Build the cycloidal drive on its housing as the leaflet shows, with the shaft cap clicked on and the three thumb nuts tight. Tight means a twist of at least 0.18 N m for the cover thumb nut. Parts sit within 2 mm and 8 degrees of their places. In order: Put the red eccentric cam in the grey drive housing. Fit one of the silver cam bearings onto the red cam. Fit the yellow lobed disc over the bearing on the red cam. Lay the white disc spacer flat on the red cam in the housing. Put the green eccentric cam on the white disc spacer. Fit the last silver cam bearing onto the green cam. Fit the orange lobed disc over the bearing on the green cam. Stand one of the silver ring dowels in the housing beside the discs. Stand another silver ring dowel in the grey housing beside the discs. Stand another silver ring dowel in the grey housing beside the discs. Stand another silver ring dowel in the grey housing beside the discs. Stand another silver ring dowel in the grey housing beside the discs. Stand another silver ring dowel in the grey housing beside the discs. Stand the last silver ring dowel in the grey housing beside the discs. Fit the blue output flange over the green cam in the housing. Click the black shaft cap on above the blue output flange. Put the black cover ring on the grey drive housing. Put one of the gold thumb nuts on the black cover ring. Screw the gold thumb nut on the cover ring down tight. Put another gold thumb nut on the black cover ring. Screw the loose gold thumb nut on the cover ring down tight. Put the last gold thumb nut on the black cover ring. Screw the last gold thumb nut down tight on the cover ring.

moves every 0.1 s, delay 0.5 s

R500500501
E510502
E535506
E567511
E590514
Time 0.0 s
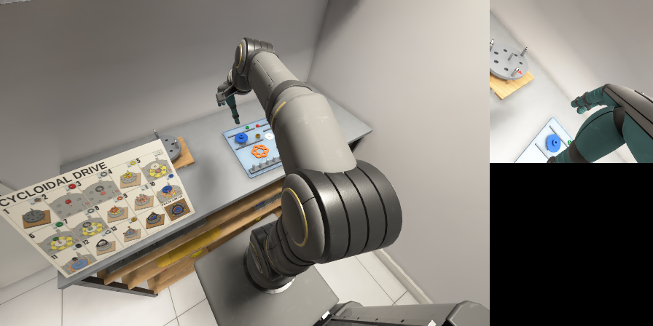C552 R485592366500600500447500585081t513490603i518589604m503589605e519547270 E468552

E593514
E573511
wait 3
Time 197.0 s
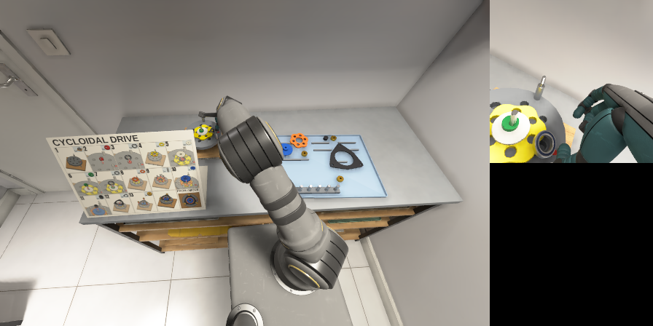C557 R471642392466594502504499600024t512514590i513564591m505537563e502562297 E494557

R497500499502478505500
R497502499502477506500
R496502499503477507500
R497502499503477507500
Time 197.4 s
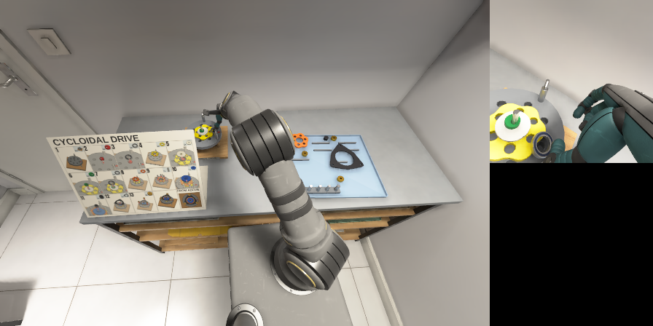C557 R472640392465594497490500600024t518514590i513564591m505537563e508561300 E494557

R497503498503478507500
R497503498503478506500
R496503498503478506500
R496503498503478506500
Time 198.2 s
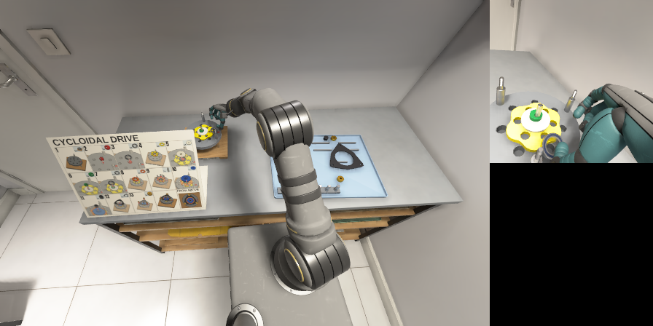C557 R469641391459590483444490582024t514514590i513564591m505537563e518565311 E494557

R497519498
R498518498
R500516499
R500514500
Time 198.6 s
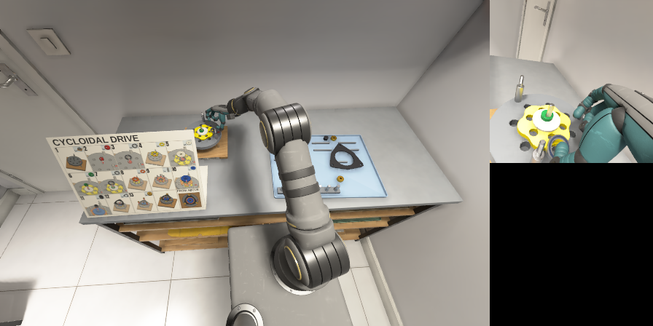C557 R468643390459588477428484567024t514514590i513564591m505537563e520571317 E494557

R501510500
R501507500
R501504500
hold
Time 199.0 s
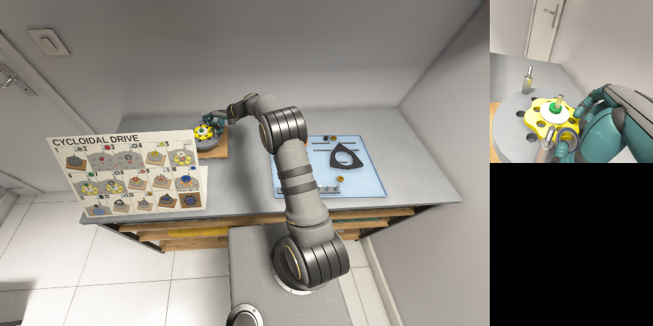C557 R466649389458587475425483564024t514514590i513564591m505537563e520575320 E494557

hold
R501501500
R502500500t499499501
R502501501
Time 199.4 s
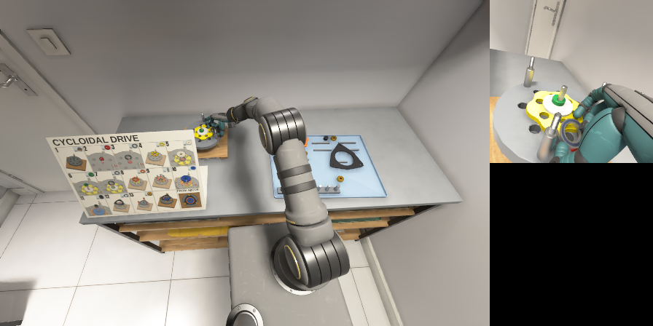C557 R466652389458587475425483564024t514514590i513564591m505537563e520577321 E494557

R503501501t498499501
hold
Rt497498501
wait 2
R501500501
R502499501
Rt497497500
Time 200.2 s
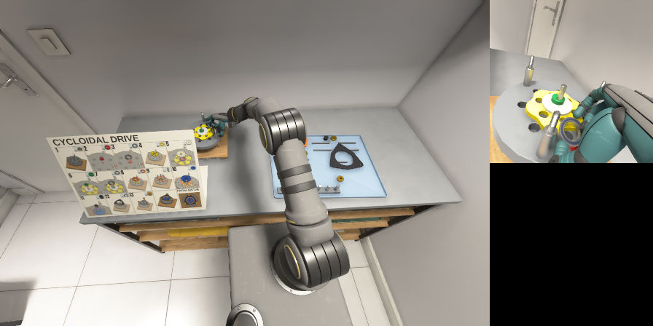C557 R467655389458587475425483564023t515515590i513564591m505537563e520580320 E494557

Rt497498500
hold
R501501500
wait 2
R501503500t499499500
R501504500
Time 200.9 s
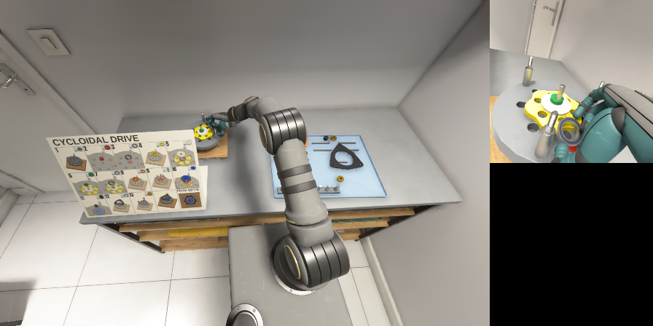C557 R467652390458587475425483564025t513513591i513564591m505537563e521577321 E494557

hold
Rt499499500
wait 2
Rt500503500i501495500
hold
Ri500495500
Rt500503500i500495500
hold
Rt499498500i500500501
R500502500500499500500t499501500i500498499m500500499
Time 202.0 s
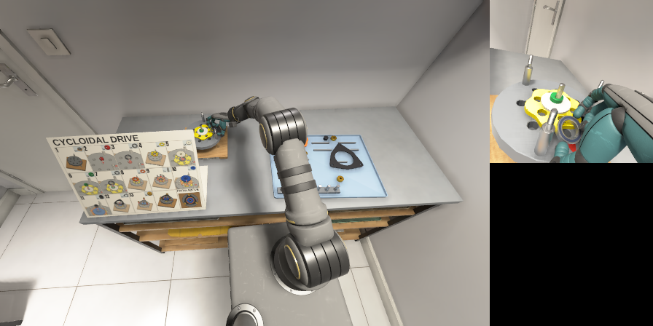C557 R467655389459587475425483564023t514515590i514563591m505537563e520580320 E494557

Rt499502500m500500497
Rt500503500i501497499
Rt499503500i500496500m500500497
Rm500500497
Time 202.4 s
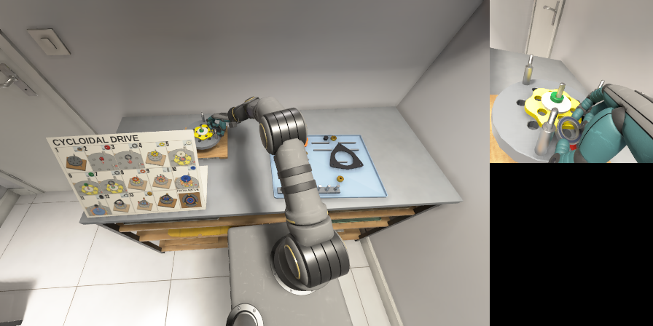C557 R467656389458587475425483564018t514517590i514558591m505537563e520580320 E494557

hold
hold
R499501500m500500497
hold
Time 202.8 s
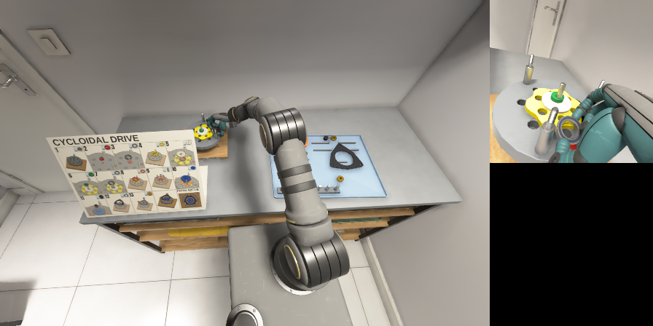C557 R467656389459587475425483564017t514518590i514558591m505537560e520580320 E494557

R499499500
R500497500
R500494500
R500491500
R500489500t500500499i501497499e497495496
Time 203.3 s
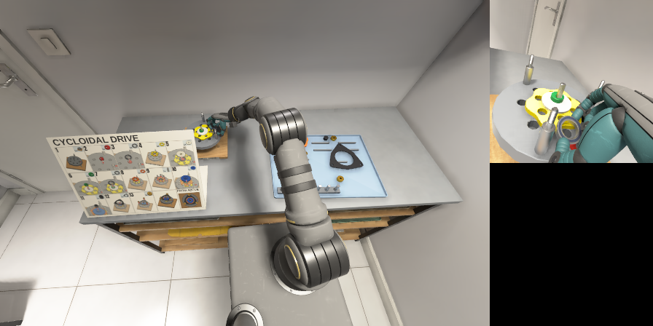C557 R467655389459587475425483564017t514519590i514558591m505537556e520580320 E494557

R500488500m500500501e497495496
R500489500m500500502e497495496
R501491500i500498499
R501494500
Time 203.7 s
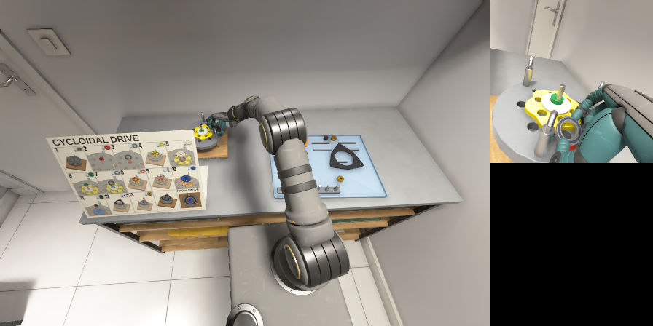C557 R467651390459587475425483564017t514519591i514558592m505537555e521577321 E494557

hold
hold
hold
hold
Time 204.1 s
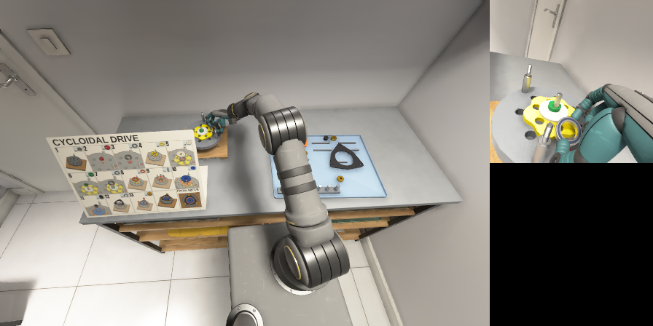C557 R467648390459588475425483564017t514518590i515558592m505537556e520575320 E494557

hold
R501500499
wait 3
R501496500
R501493500
R501489500
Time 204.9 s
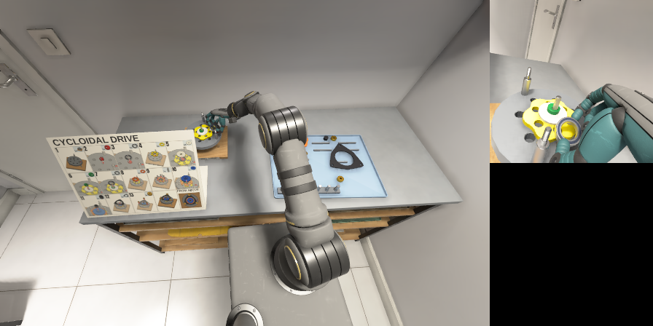C557 R467647390459587475425483564017t514518590i514558591m505537557e520575319 E494557

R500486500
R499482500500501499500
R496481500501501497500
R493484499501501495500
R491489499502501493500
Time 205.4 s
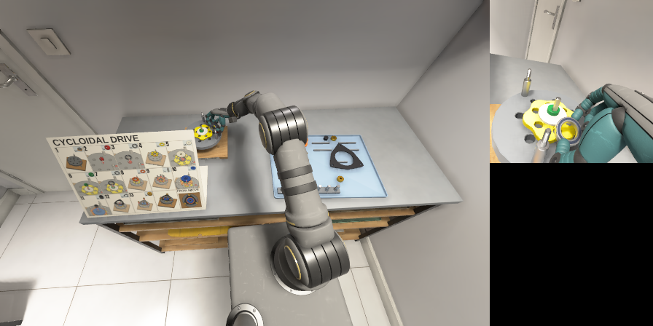C557 R467646390459587475425483564017t514518590i514558591m505537557e520574319 E494557

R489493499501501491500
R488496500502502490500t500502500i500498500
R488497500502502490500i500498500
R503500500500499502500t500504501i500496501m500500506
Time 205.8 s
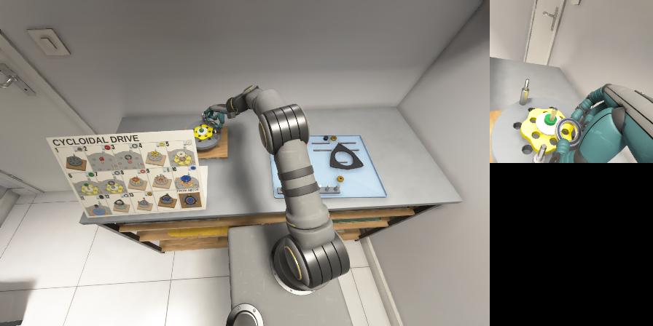C557 R467641389460588475425484564017t514518590i514558591m505537557e520572317 E494557

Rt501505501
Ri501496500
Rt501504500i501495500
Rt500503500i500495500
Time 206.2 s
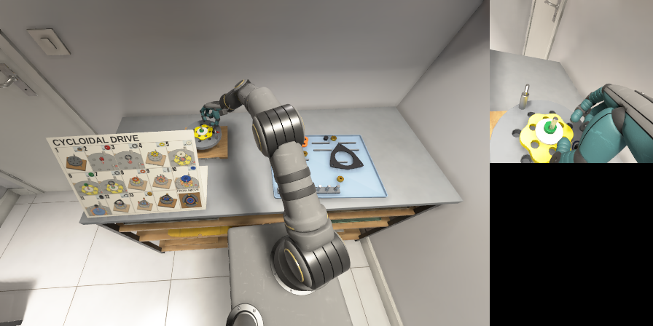C557 R463639389469592477425490565015t514519590i515556591m505537557e517570315 E494557

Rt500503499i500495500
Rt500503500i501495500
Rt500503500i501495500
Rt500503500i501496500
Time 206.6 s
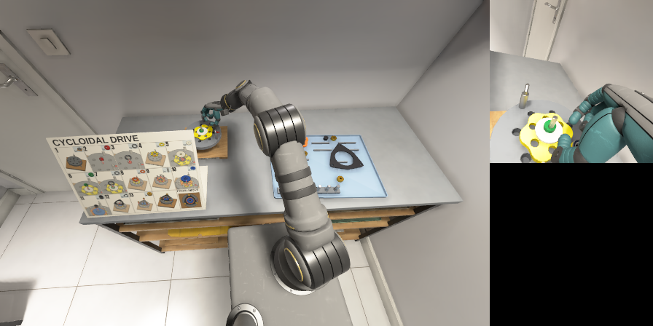C557 R464639389466591477424488564008t515524591i515552592m505537562e517570315 E494557

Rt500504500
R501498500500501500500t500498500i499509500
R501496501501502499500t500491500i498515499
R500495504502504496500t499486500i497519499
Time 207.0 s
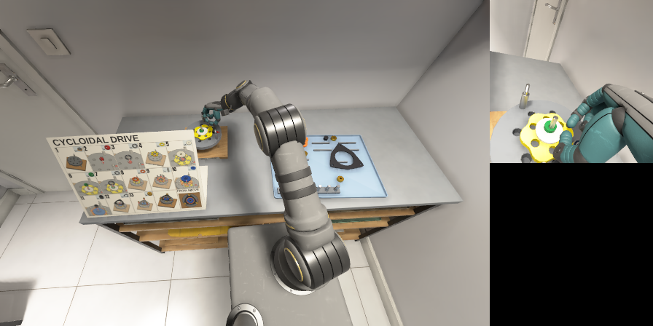C557 R464639389466591477424488564002t515527591i516546592m505537563e517570315 E494557

R500496507504506493500t499489499i498514500
R500498511505509489500t499491500
R500498513507512487500
R499498515508513484500
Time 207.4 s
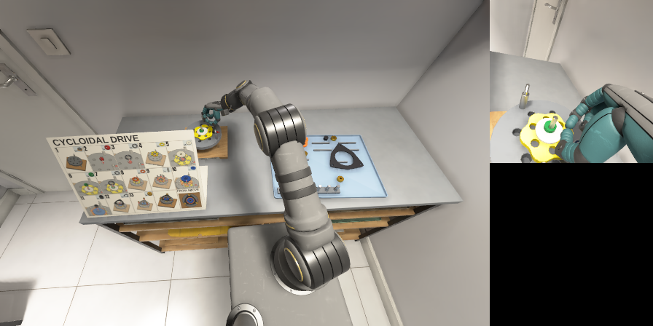C557 R464639389466591477424488564001t515529591i516547592m505537563e517570315 E494557

R499498516508514483500
R499499517508514483500
R499500516507514484500
R499504514506512486500
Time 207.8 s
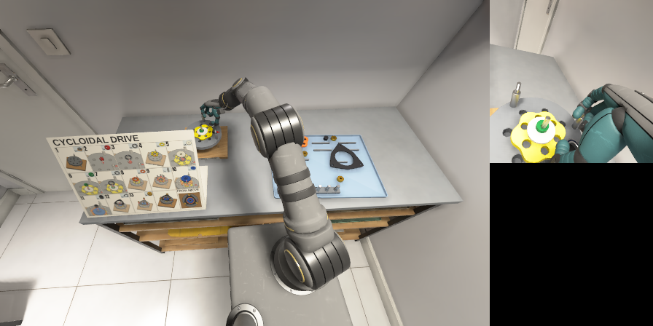C557 R465638392472594483428492569023t514516590i514564592m505537563e516569313 E494557

R499512510505509490500
R499519506503505494500
R500520503502502497500
R501516501
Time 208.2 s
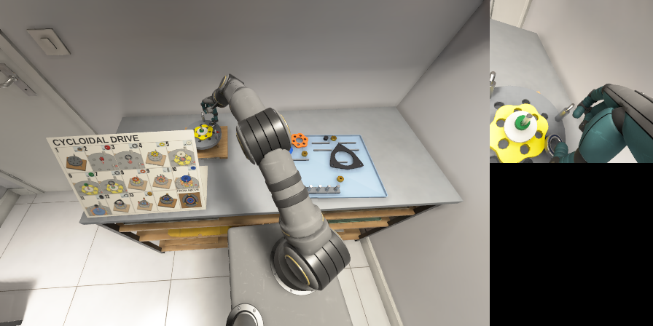C557 R465638398488599494439498579025t514514591i514564592m505537563e509569310 E494557

R501509500
hold
hold
hold
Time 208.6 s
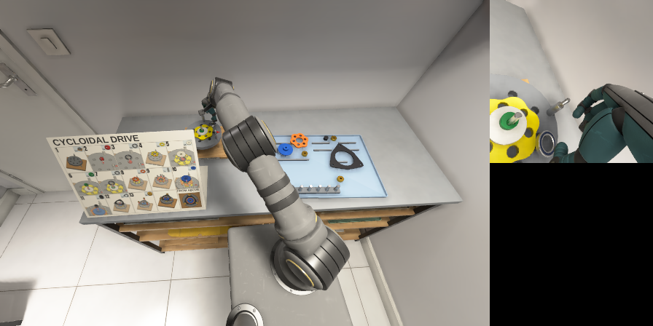C557 R465642401499600499447500585025t514514591i514564592m505537563e503572308 E494557

hold
R501500500497500503500
R502502500493499506500
R503503501489499510500
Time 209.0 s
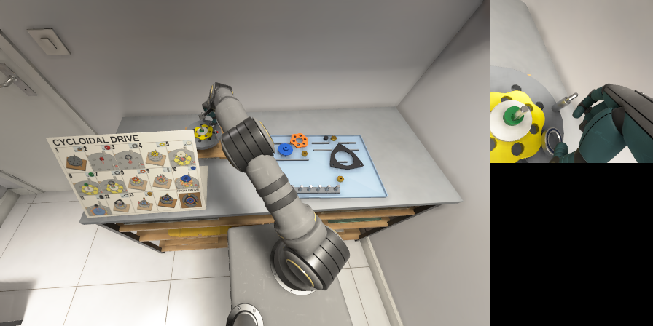C557 R465645401499600500447500585025t514514591i514564592m505537563e502574309 E494557

R503504501487498512500
R503504501487498513500
R503505500486498513500
R504505500486498513500
R504505500486498513500
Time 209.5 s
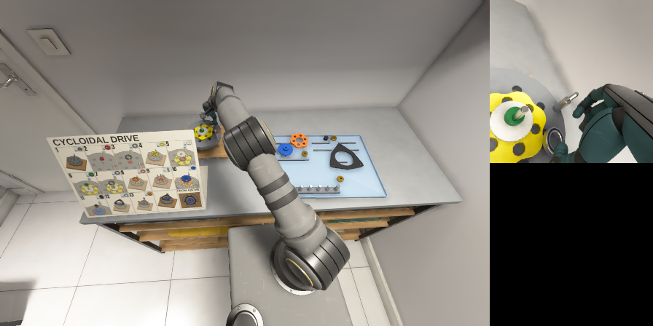C557 R465646401496600496446502584025t514514591i514564592m505537563e503574310 E494557

R503508499489499511500
R502511498492499508500
R500512497
R500511497
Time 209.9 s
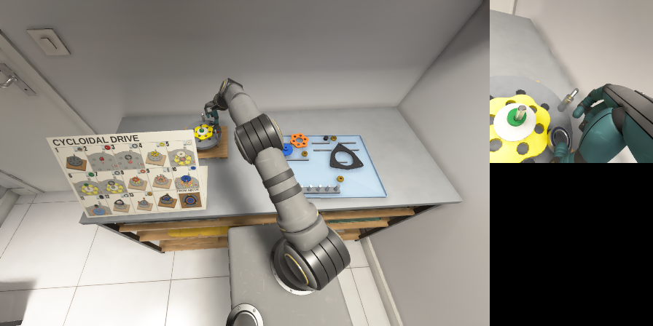C557 R465647400483597481444506583025t514514591i514564592m505537563e508578316 E494557

R500509498
R501506499
hold
hold
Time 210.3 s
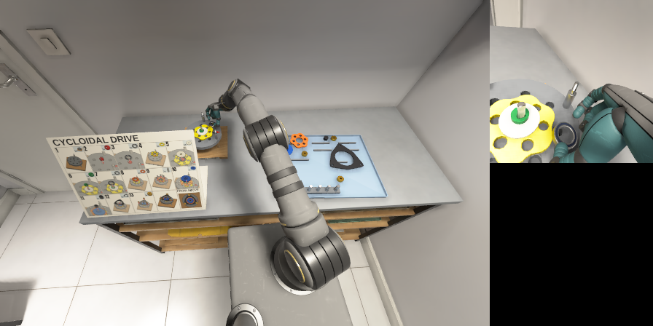C557 R465650400472591469442510581025t514514591i514564592m505537563e512583321 E494557

R501501499502500501500
R501502499503500502500i499501500
R501502499503500502500
hold
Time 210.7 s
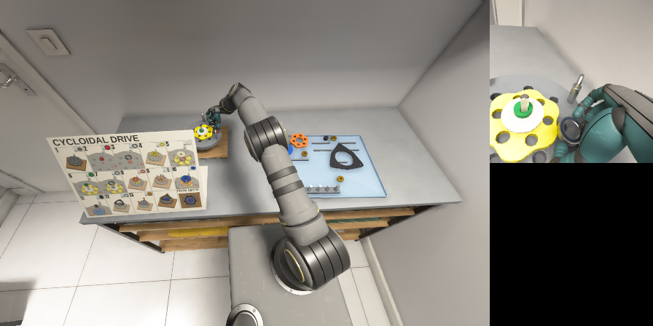C557 R465653399472591468442510581025t514514591i514564592m505537563e513585322 E494557

hold
hold
Rt500503500i500498501
Rt500505500i500496501
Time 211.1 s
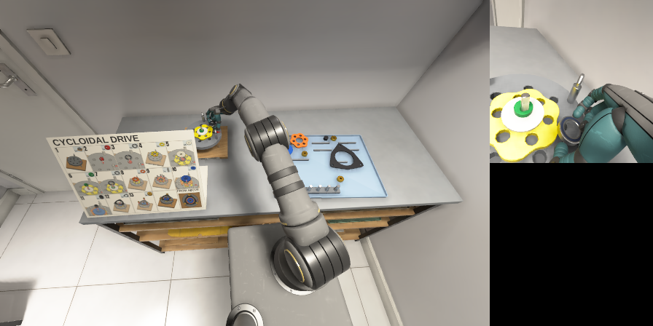C557 R465653399470591470442507581025t514514591i514564591m505537563e513584322 E494557

hold
Ri500495501
Ri500495501
Rt500497500i500499500
Rt500500499i500498499m500500499
